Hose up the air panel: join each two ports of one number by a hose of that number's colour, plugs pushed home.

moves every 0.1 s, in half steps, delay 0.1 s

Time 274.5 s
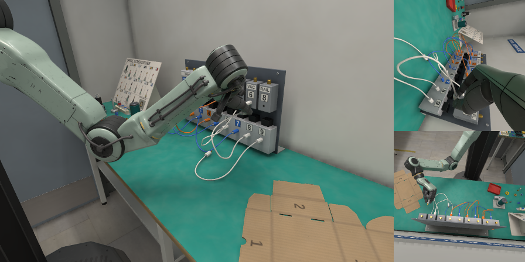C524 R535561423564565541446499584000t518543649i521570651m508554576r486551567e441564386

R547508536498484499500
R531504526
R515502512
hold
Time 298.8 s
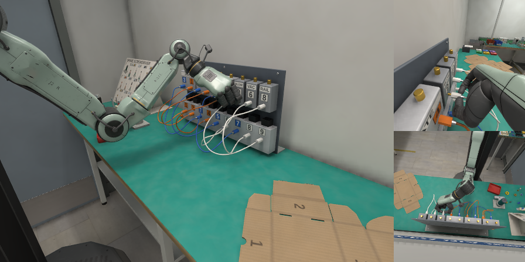C524 R529567456544585527552500415001t522541628i524569630m508554576r486551568e425571428

R511500512t503514493i503486493
R512500513t503516492i503485491
R514500514t504518491i504483490
R514502515t505519490i502480488
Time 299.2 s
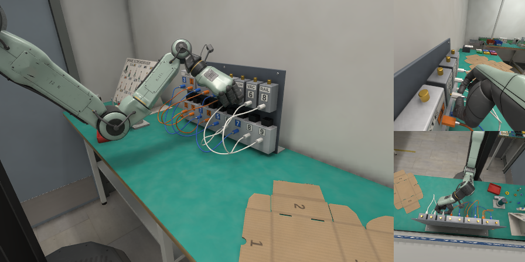C524 R531566457544585527552500415000t520543627i528569631m508554576r486551568e427569429

R514502515
R512502513i504481488
R514504514t505519490
R511502512
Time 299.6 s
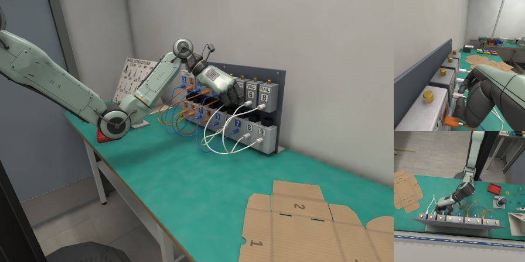C524 R532566458544585527552500415000t519543627i524569631m508554576r486551568e427569430

hold
hold
R504500506
R502500501
R497500497
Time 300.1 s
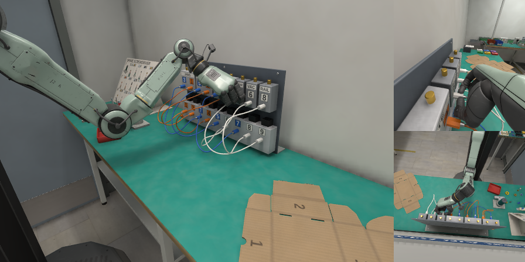C524 R532567458544585528552500415000t519543627i525570631m508554576r486551568e427569430

R493500495t504514493i502485491
Rt501505498i501495498
Rt499500499i501500500
R498500495t499499499i501501500
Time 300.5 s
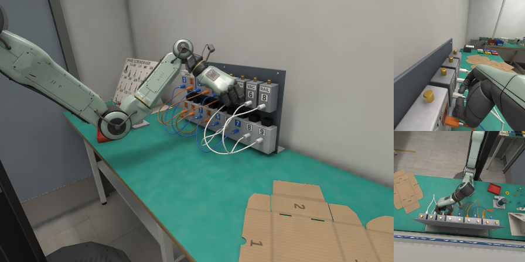C524 R532567458544585528553500415000t520542628i524569631m508554576r486551568e427569429

Ri500501500
R496502499t499499500i500501500
Rt499497500i499503500
Rt500494500i499507499m500499504r500499503
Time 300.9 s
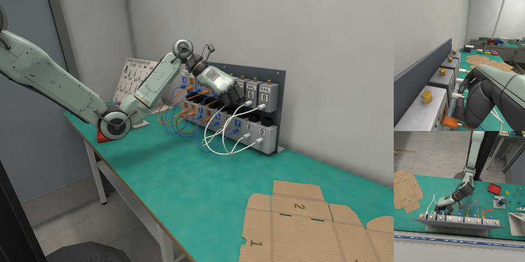C524 R531567457544585527552500415003t520541627i525571631m508554576r486551568e427569429

Rt501492502m500498508r500498507
Rt502492502i499504500m500498509r500497508
R499498504t502492502i499500500m500499509r500498508
R490488499t502492502r500499505
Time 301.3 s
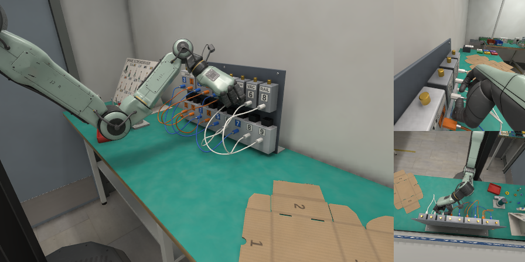C524 R532567456544585528552500415008t521538627i524577630m508552583r486549574e427570429

R478478490i500499500m500501504r500500503
R459474471r500500502
R441474450t500503500
R431486437t499505499
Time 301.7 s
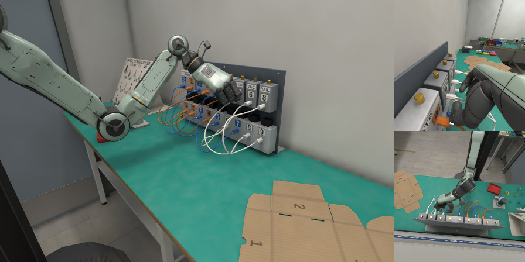C524 R525562452544585527553500415015t523530629i523577631m508553589r486548579e423573426

R430496433
R437498427t500503500
R448496418
R460490409t500501500
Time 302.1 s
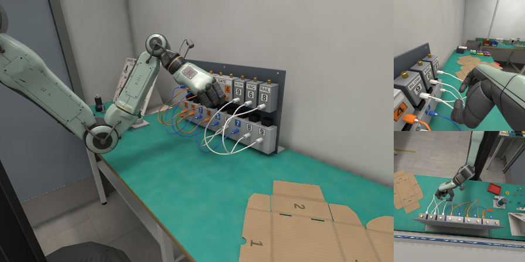C524 R510560437545585528553500415010t522535629i523577631m508553589r486548580e415580418

R470484405t500498500i500503500
R479482403t500494500i499506500
R483482405t500491500i499509500
R485480410t500490502i499509500
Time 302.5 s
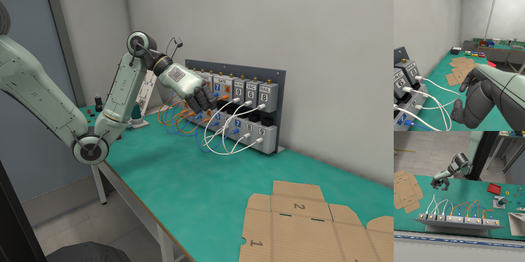C524 R504557416544585528553500415015t522532629i523581631m508553589r486548580e414582408

R484482418t499493501
R488488438t500496500
R493492459
R498496482t500500499
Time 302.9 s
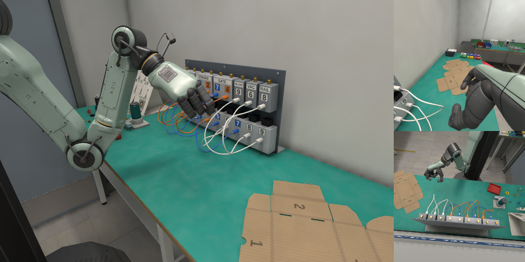C524 R501554400544585528553500415027t522524630i522588631m508553589r486548580e415582402

R499498496
hold
hold
hold
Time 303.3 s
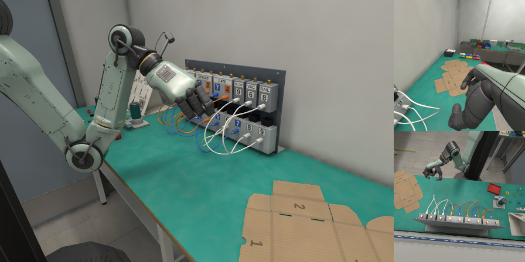C524 R501553398544585527552500415027t522524629i522588631m508553589r486548580e415582402

hold
hold
hold
hold
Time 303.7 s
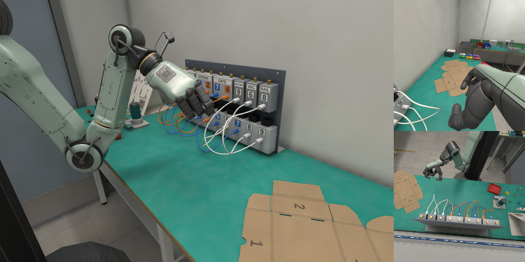C524 R501553399544585527552500415027t522524629i522588631m508553589r486548580e415582402

hold
hold
hold
hold
